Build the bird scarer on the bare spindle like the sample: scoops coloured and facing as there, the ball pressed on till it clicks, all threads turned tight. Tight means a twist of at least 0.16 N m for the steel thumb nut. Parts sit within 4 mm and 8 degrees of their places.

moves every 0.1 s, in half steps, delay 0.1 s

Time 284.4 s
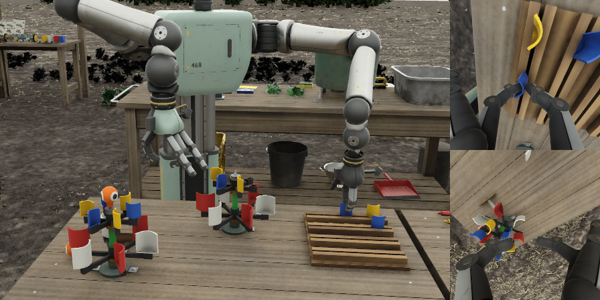C519 R462609538500600500583500445034t500473629i523602629m500525631r477601631e403516578 L596666604500599510504510401001t500509646i523398629m500491648r477397629e610549653

L499496502t500486493i500506505m500521489r500506505
L499484502t500486493i500506505m500521489r500506505
L496470501t500486493i500506505r500506505
L481456500500502500500i500507505r500507505
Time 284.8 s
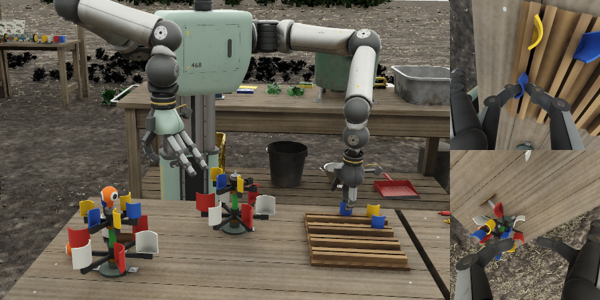C519 R462609538500600500583500445034t500473629i523602629m500525631r477601631e403516578 L596665604500599510504510401000t500508644i523404634m500493646r477404634e610548654

L461446495500504500500i500507504m500522488r500507504
L428440489500508500500t500485493i500507504r500507504
L403440484501510502500i500507504r500507504
L392442483501510502500i500507504r500507504e465470454
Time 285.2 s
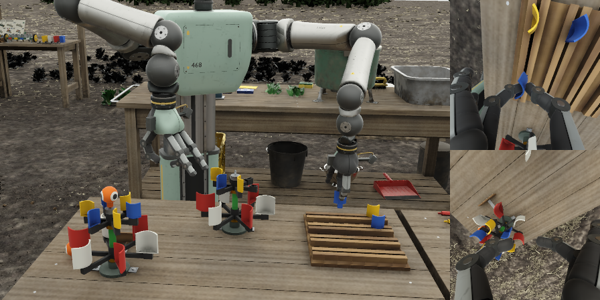C519 R462609538500600500583500445034t500473629i523602629m500525631r477601631e403516577 L588654603500600510501510400000t500508644i523412640m500493646r477412640e610542653

L390444482500512500500i500507504r500507504
L390444482500512500500r500506503
L390444483500512500500
L390444483501510502500
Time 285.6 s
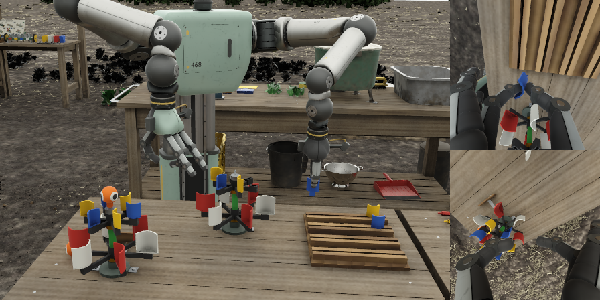C519 R462609538500600500583500445034t500473629i523602629m500525631r477601631e403515577 L564642598501599510492510401000t500508644i523420644m500493646r477419644e602536643

L390444482501510502500e431458446
L392448483500512500500e421448447
L393450485500512500500e420462451
L391456485501510502500e419474456
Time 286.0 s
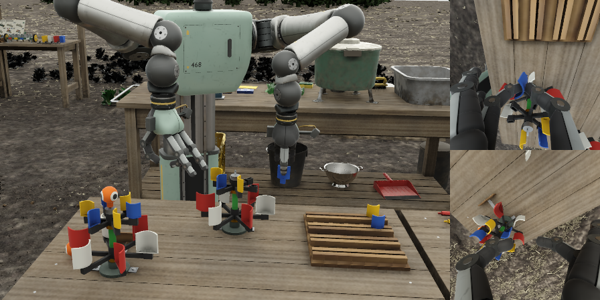C519 R462609538500600500583500445034t500473629i523602629m500525631r477601631e403515577 L541631594502600510484510402000t500508644i523421645m500493646r477421645e588527632

L402466486501510502500e419474462
L428484491501508502500e431476473
L456502495
L485512498500502500500
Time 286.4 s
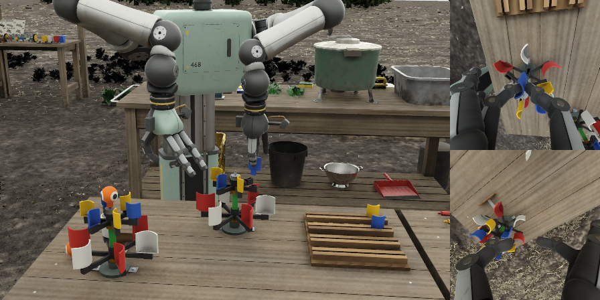C519 R461609538500600500583500445034t500473629i523602629m500525631r477601631e403516577 L519624590503599510477511403000t500508644i523421645m500493646r477421645e570521623

L499512502
L503510503
L501508504
hold
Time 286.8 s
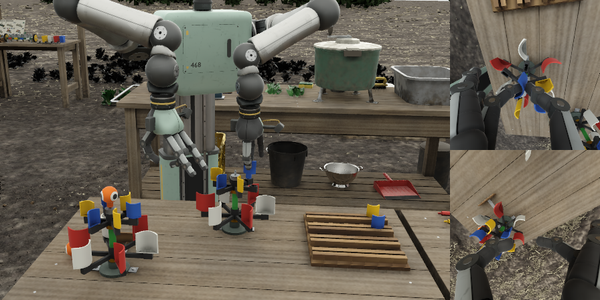C519 R462609538500600500583500445034t500473629i523602629m500525631r477601631e403515577 L518627590503599510476511403000t500508644i523421645m500493646r477421645e569523623

L501500502
hold
hold
hold
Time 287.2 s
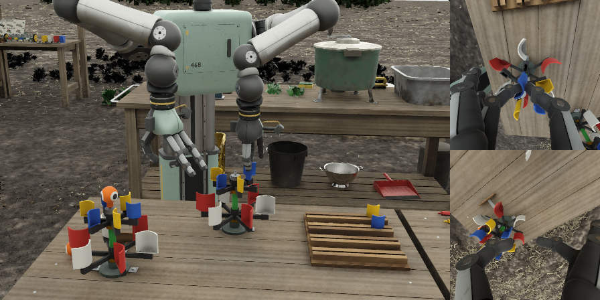C519 R462609538500600500583500445034t500473629i523602629m500525631r477601631e403516577 L518627589503599510476511403000t500508644i523421645m500493646r477421645e569523622

hold
hold
L504498505
hold
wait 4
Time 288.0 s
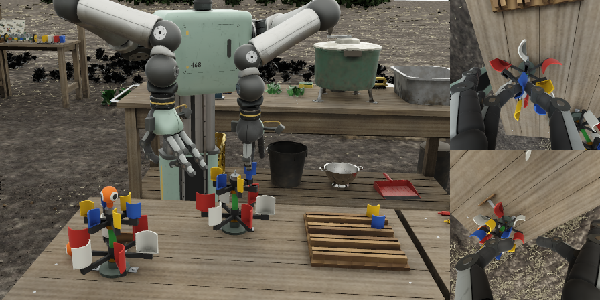C519 R462609538500600500583500445034t500473629i523602629m500525631r477601631e403516577 L518627590503599510476511403000t500508644i523421645m500493646r477421645e569523623

hold
L502502501
L506504500504498499500
L513508500505496496500
L516510497507496496500
L514508498507498496500
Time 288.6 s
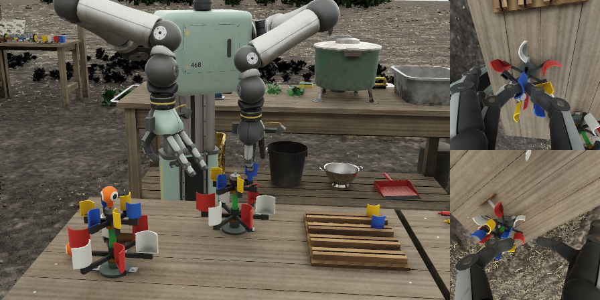C519 R462609538500600500583500445034t500473629i523602629m500525631r477601631e403516577 L520628589504599512478513403000t500508644i523421645m500493646r477421645e568524622

L509506501506498498500
L505508503502498499500
L503512503
L501512504
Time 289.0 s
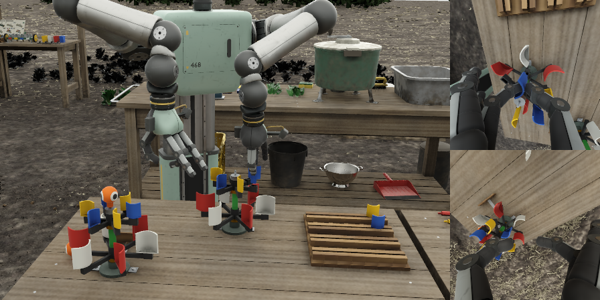C519 R462609538500600500583500445034t500473629i523602629m500525631r477601631e403515577 L522631589505598517480517404000t500508644i523421645m500493646r477421645e566526621

L501512504
L501514502
L501514502
L501512504
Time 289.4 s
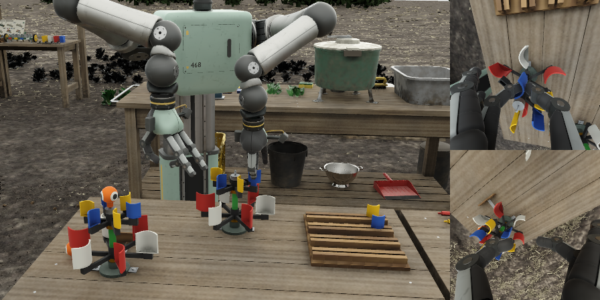C519 R462609538500600500583500445034t500473629i523602629m500525631r477601631e403515577 L522634589505598517480517404000t500508644i523421645m500493646r477421645e566528620

L501508504
hold
L501500504
hold
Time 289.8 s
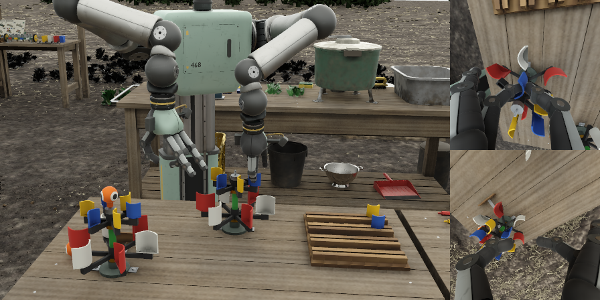C519 R462609538500600500583500445034t500473629i523602629m500525631r477601631e403515577 L522636589505598516480517404000t500508644i523421645m500493646r477421645e566529620

hold
Lt500489495i500501500m500518491r500501500
Lt500496499m500506498
Lt500501500i500499500m500499500r500499500
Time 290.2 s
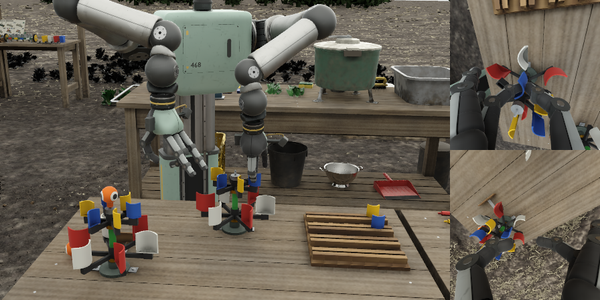C519 R462609538500600500583500445034t500473629i523602629m500525631r477601631e403515577 L522636589505598516480517404000t500508644i523421645m500493646r477422645e566529620

Li500499500r500499500
Lt500501499
Lm500500499
Lt500503500m500498500
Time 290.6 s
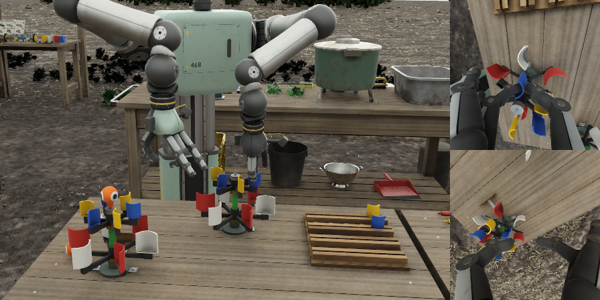C519 R462609538500600500583500445034t500473629i523602629m500525631r477601631e403516577 L522636589505598516480517404001t500510645i523420645m500491647r477421645e566529620

Lt500508500i500493496m500493500r500492496
Lt500509500i500487493m500492500r500486492
Lt500506500i500483489m500494500r500485491
Li500485489m500498500r500487491
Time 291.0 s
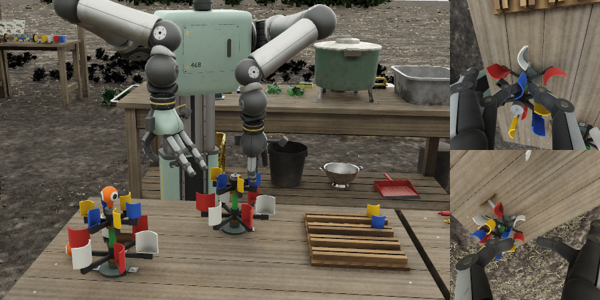C519 R462609538500600500583500445034t500473629i523602629m500525631r477601631e403516577 L522636589505598516480517404012t500515645i523415642m500486646r477415642e566529620

Lr500489491
L501496502i500493494r500492493
L501482502i500494495
L503464503i500494495r500497498
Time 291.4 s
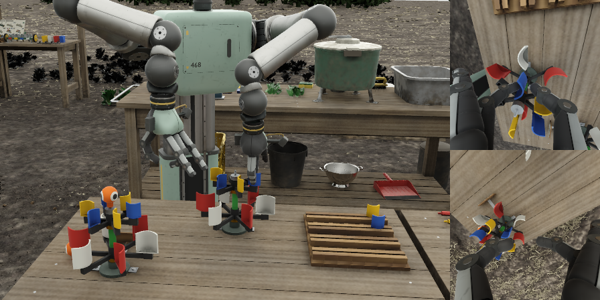C519 R462609538500600500583500445034t500473629i523602629m500525631r477601631e403516577 L522635589505598517480517404017t500518645i523404635m500484646r477400631e566528620

L519448507499496498500i500494495r500498499
L542444508501490496500
L578472509503478495500
L610510512504472493500e556500527
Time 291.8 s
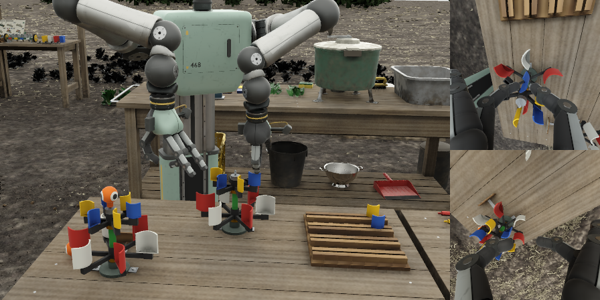C519 R461609538500600500583500445034t500473629i523602629m500525631r477601631e403515577 L527625589506598517485518403017t500518645i523398630m500484646r477397629e573522625

L624538514506476494500
L624548510507484496500
L620554503507502504500
L619554499507518510500
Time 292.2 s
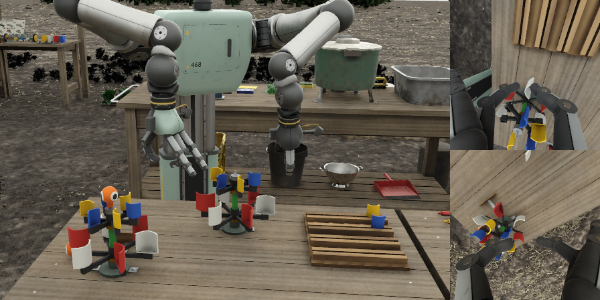C519 R462609538500600500583500445034t500473629i523602629m500525631r477601631e403515577 L550632591507597522501522402017t500518645i523398629m500484646r477397629e582525629

L618548503504522511500
L621542511499516509500e549534531
L622534521494504506500e562538546
L625530531490492501500e568538559
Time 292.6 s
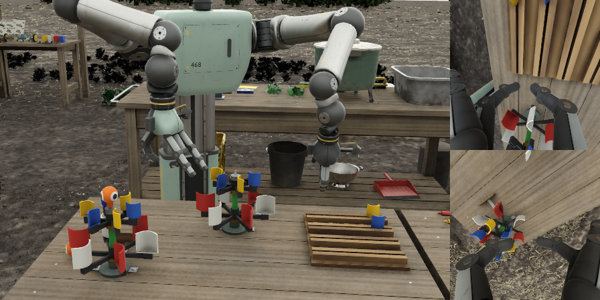C519 R462609538500600500583500445034t500473629i523602629m500525631r477601631e403515577 L579644592501597524486524404017t500518645i523397629m500484646r477397629e596534637

L623526533487486498500e569536569
L622526536486484496500e561536569
L611530533487482498500e548536563
L595538531489484497500e539542553
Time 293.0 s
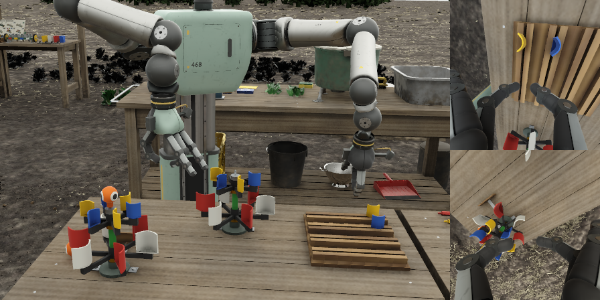C519 R462609538500600500583500445034t500473629i523602629m500525631r477601631e403516577 L606650599499599515497515401017t500518645i523397629m500484646r477397629e610541653

L558536518493490498500e518540526
L528532510e503530503
L505516503498498499500e499514496
hold
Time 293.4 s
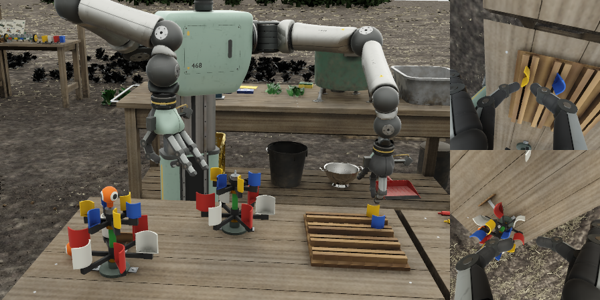C519 R462609538500600500583500445034t500473629i523602629m500525631r477601631e403516578 L617658603499599511503511401017t500518645i523397629m500484646r477397629e613547657

hold
L497500503
hold
hold
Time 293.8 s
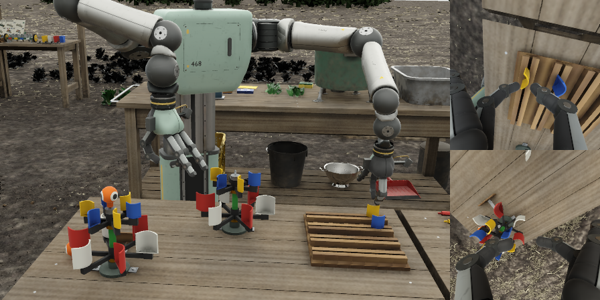C519 R462609538500600500583500445034t500473629i523602629m500525631r477601631e403515577 L617658603499599511503511401017t500518645i523397629m500484646r477397629e613547658

L498498501
L496498499
hold
hold
hold
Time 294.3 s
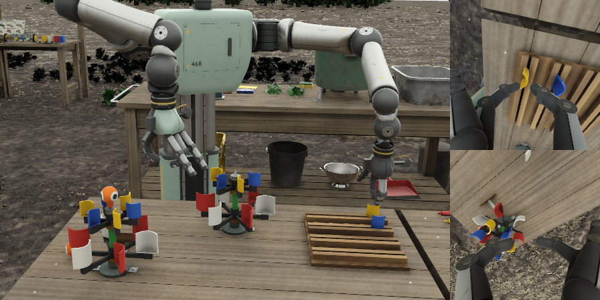C519 R462609538500600500583500445034t500473629i523602629m500525631r477601631e403515577 L616658602499599510503510401017t500518645i523397629m500484646r477397629e613547657

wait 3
L497512503
L497526503
L499534504
L501530502499498498500t500499500m500501500
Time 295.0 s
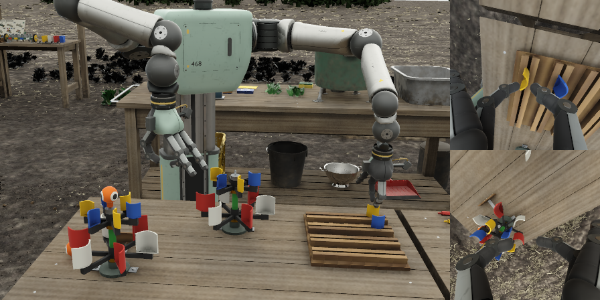C519 R462609538500600500583500445034t500473629i523602629m500525631r477601631e403515577 L616662602499599511503511401017t500518645i523397629m500484646r477397629e612550656

L499520502t500496500m500504500
L498506501
Lt500496500m500504500
Lt500496500m500504500
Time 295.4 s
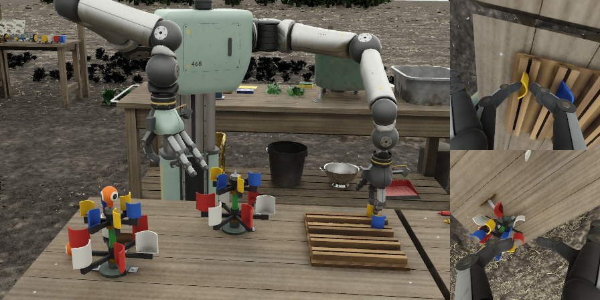C519 R462609538500600500583500445034t500473629i523602629m500525631r477601631e403515577 L616666602500599510504510401012t500516645i523397629m500486646r477397629e611552656

Lt500496500m500504500
Lt500496500m500504500
L499500502t500496500m500505500
Lt500496500m500505500
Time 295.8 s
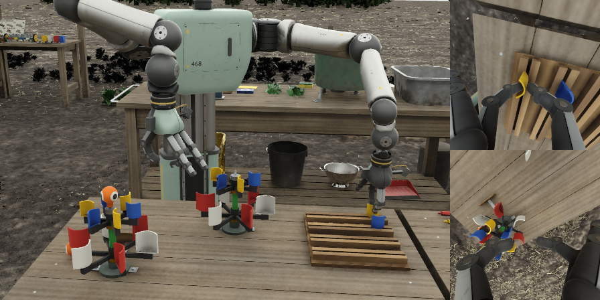C519 R462609538500600500583500445034t500473629i523602629m500525631r477601631e403515577 L616666602500599510504510401003t500512645i523397629m500490646r477397629e611552656

Lt500501500m500501500
L499496502t500495498i500501501m500509496r500501501
L499484502t500489494i500504504m500517490r500505504
L495468504t500485492i500508506m500522487r500508506
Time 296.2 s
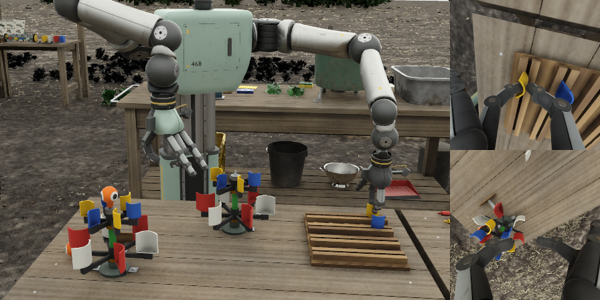C519 R462609538500600500583500445034t500473629i523602629m500525631r477601631e403515577 L616666602500599510504510401001t500511645i523398629m500492647r477397629e611552656

L476454503500496500500i500508506
L450446501500490500500t500486493i500506505r500506505
L421446501500482500500i500507504r500507504
L396446501500476500500i500507504r500507504
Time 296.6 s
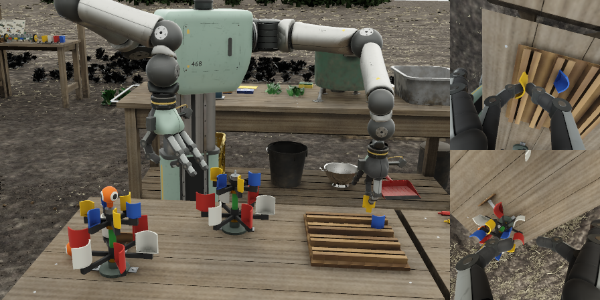C519 R462609538500600500583500445034t500473629i523602629m500525631r477601631e403515577 L611657602500599510508510401000t500509644i523406636m500494646r477405635e613547658

L381448501501472502500i500507504r500507504e491482486
L383450500501472502500i500507504r500507504e487480477
L383452500501474502500i500507504r500507504e480478469
L381452501500474500500i500507504r500507504e473468460
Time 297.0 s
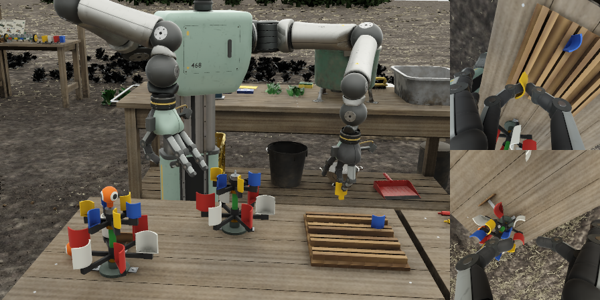C519 R462609538500600500583500445034t500473629i523602629m500525631r477601631e403516577 L588647602498599510527510404000t500509644i523414641m500494646r477413640e612543657

L380454503501472502500i500506503r500506503e471472459
L379452502501472502500e463462453
L381452501501472502500e458464450
L384452502501472502500e454470451
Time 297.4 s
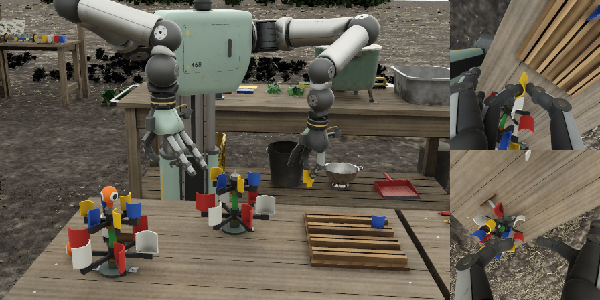C519 R462609538500600500583500445034t500473629i523602629m500525631r477601631e403515577 L562637602496600509545510411000t500509644i523421645m500494646r477421644e606535648

L382454503501472502500e445462450
L380456503501472502500e437470446
L384462502502474501500e438482448
L392472504502476501500
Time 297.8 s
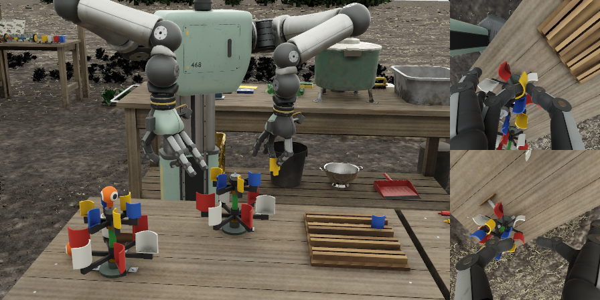C519 R462609538500600500583500445034t500473629i523602629m500525631r477601631e403515577 L536627602494600507563509423000t500509644i523422645m500494646r477422645e594528637

L417488502501480502500
L449506503501486502500
L476514503
L497512503
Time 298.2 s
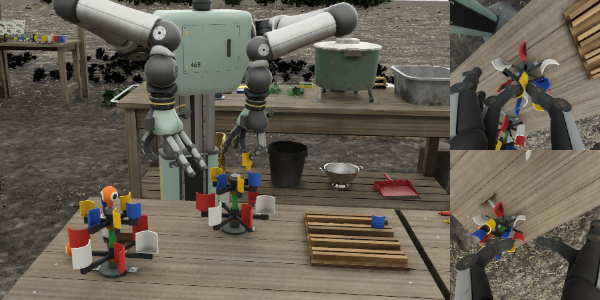C519 R461609538500600500583500445034t500473629i523602629m500525631r477601631e403515577 L518624601493599508573510433000t500509644i523422645m500494646r477422645e584528629

L503510503499500502500
L503508503
hold
L501500502
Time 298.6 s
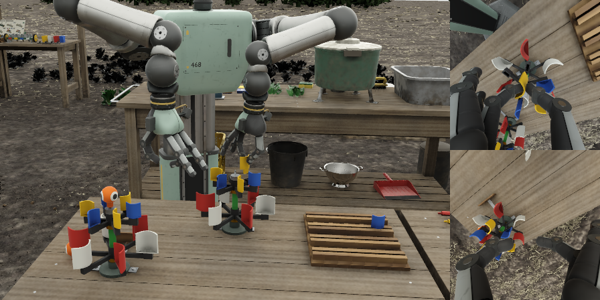C519 R462609538500600500583500445034t500473629i523602629m500525631r477601631e403515577 L518627602492599507573511433000t500509644i523422645m500494646r477422645e584530628

hold
hold
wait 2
L504498505
hold
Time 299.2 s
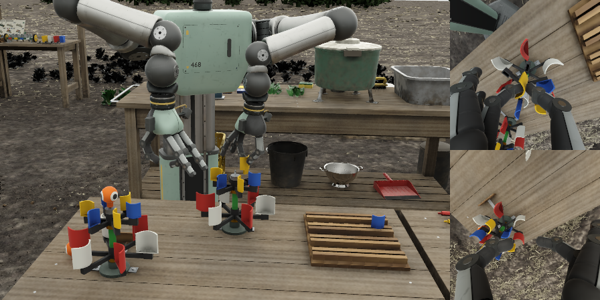C519 R462609538500600500583500445034t500473629i523602629m500525631r477601631e403515577 L517627601492599507573511433000t500509644i523422645m500494646r477422645e584530629

hold
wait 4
L504502505
L507506508502498501500
L512508511505496503500
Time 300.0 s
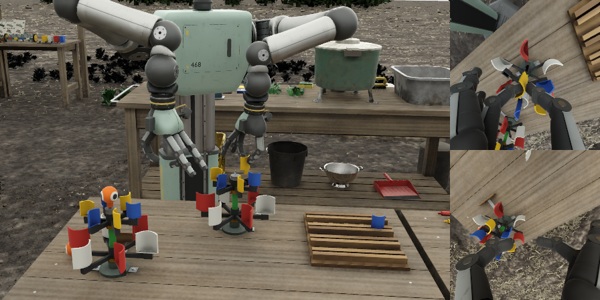C519 R462609538500600500583500445034t500473629i523602629m500525631r477601631e403515577 L518627602492599507573511433000t500509644i523422645m500494646r477422645e584530629

L514510512505496503500
L512510511505496503500
L507508510
L504508507
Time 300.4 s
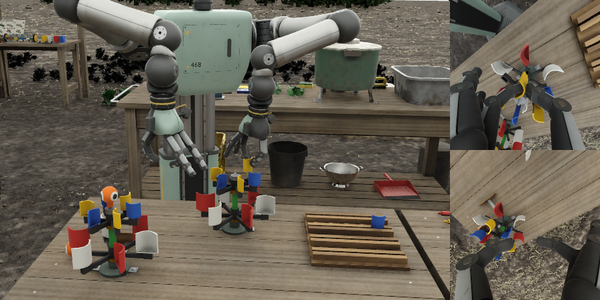C519 R462609538500600500583500445034t500473629i523602629m500525631r477601631e403515577 L520630604490599511575515436000t500509644i523422645m500494646r477422645e587533630

L501510504500498500500
L501512502
L501512502500500500500
L501514502
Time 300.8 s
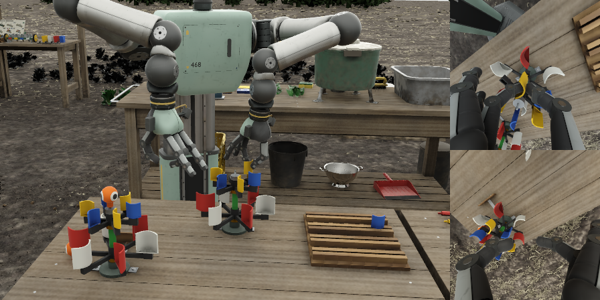C519 R462609538500600500583500445034t500473629i523602629m500525631r477601631e403515577 L521632604490599511576515437000t500509644i523422645m500494646r477422645e587535630

L501514504
L501512504
L501508502
hold
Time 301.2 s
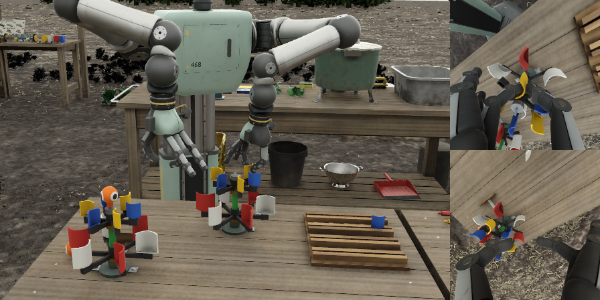C519 R462609538500600500583500445034t500473629i523602629m500525631r477601631e403515577 L521635604490599511576515436000t500509644i523422645m500494646r477422645e587537629

L501500504
hold
hold
Lt500490495m500516492
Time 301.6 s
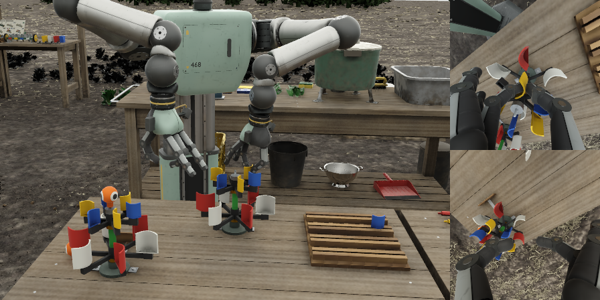C519 R462609538500600500583500445034t500473629i523602629m500525631r477601631e403515577 L521636604490599511576515436000t500509644i523422645m500494646r477422645e587537629

Lt500496499m500506498
Lt500501500m500499500
hold
Lm500500499
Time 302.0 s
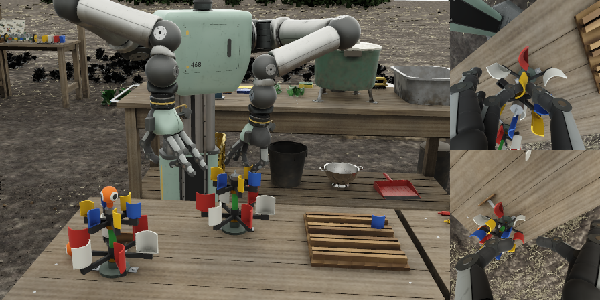C519 R462609538500600500583500445034t500473629i523602629m500525631r477601631e403515577 L521636604490599511576515436001t500510644i523422645m500492646r477422645e587537629

Lt500501499m500500499
Lt500503500m500498500
Lt500508500i500492496m500492500r500492496
Lt500508501i500485491m500491501r500486492
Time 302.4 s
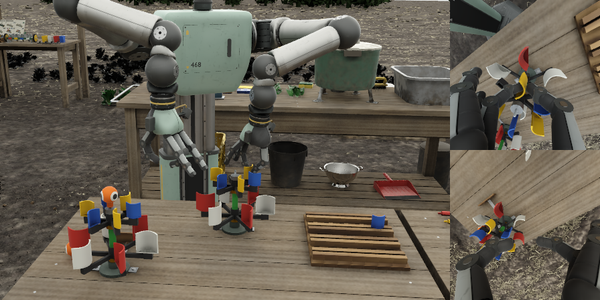C519 R462609538500600500583500445034t500473629i523602629m500525631r477601631e403515577 L521636604490599511576515436004t500512644i523422645m500491646r477421645e587537629

Lt500505501i500481488m500494501r500486492
L499496502i500485490r500487491
L499482502i500489492r500489492
L505466503i500494495r500491493
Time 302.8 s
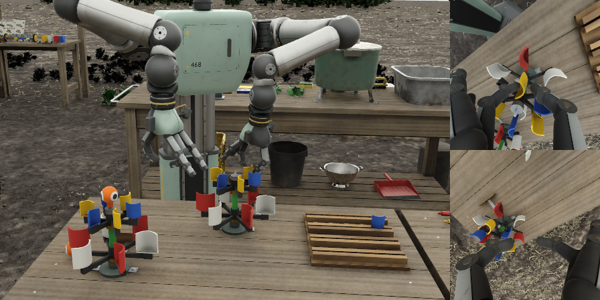C519 R462609538500600500583500445034t500473629i523602629m500525631r477601631e403515577 L520635604490599511576515436017t500518645i523403633m500483647r477406636e587537629

L521448500498506499500i500496497
L542442495493514498500r500496497e521452527
L579464486489526497500e535460539
L609500479486534496500e548484546
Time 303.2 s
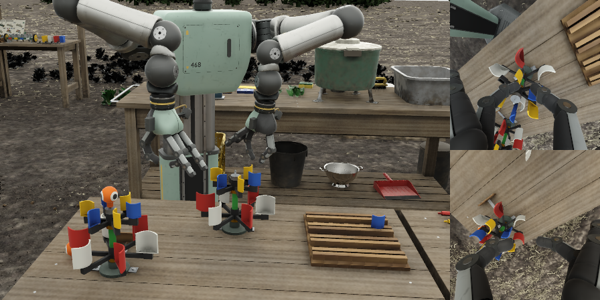C519 R461609538500600500583500445034t500473629i523602629m500525631r477601631e403515577 L527625603491599508571512430017t500518645i523397629m500483647r477397629e590529633

L620524476488534493500e547498544
L625534472492534494500
L620540469503528495500
L615544467512522498500
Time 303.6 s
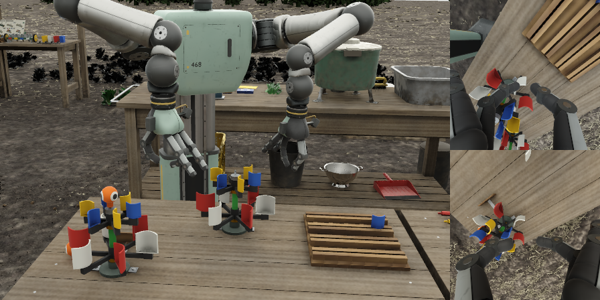C519 R462609538500600500583500445034t500473629i523602629m500525631r477601631e403515577 L556631596496600505550506413017t500518645i523397629m500483647r477397629e601529644

L615546465515520500500
L613544467513520500500
L617542472506524500500
L619538478500530500500
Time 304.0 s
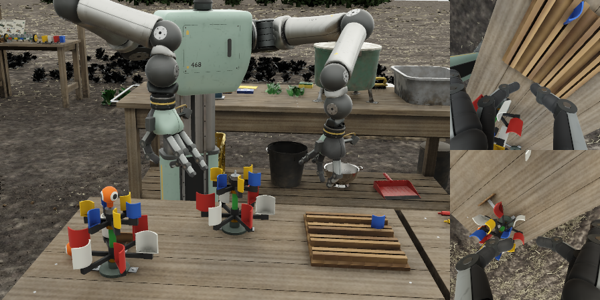C519 R462609538500600500583500445034t500473629i523602629m500525631r477601631e403515577 L578640589496599515538515409017t500518645i523397629m500483647r477397629e600533642

L620536482496532501500e503540497
L621540484494534500500e508552500
L611548487492532500500e503558497
L595550488494528500500e488558489
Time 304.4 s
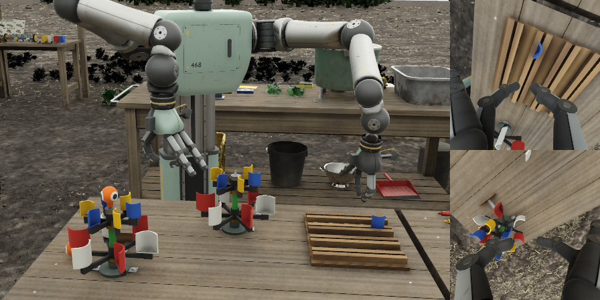C519 R462608538500600500583500445034t500473629i523602629m500525631r477601631e403515578 L604649585498599513515513402017t500518645i523397629m500483647r477397629e601540641

L556544493496516499500e487550485
L520534498498508499500e488544489
L502518501
hold
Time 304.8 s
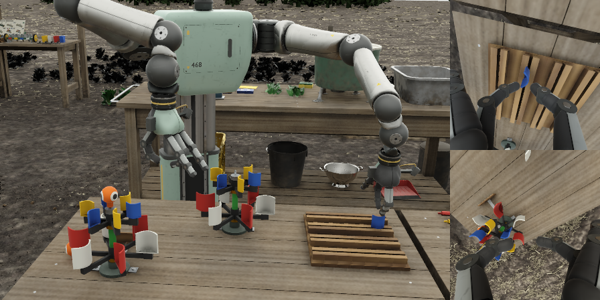C519 R462609538500600500583500445034t500473629i523602629m500525631r477601631e403515577 L615658583499599511504511401017t500518645i523397629m500483647r477397629e599551640

hold
hold
hold
hold
L496498501
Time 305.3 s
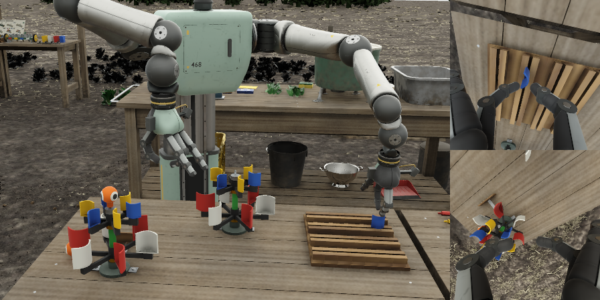C519 R462609538500600500583500445034t500473629i523602629m500525631r477601631e403515577 L615658583499599511504511401017t500518645i523397629m500483647r477397629e599552640

hold
hold
hold
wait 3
L499512504498498501500
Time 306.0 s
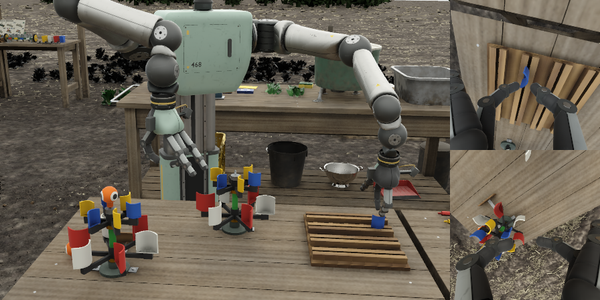C519 R462609538500600500583500445034t500473629i523602629m500525631r477601631e403515577 L614658583499599511504511401017t500518645i523397629m500483647r477397629e599552640

L501526504498496499500
L501532504
L499530502t500498500m500502500
L499520502500500500500t500495500m500506500
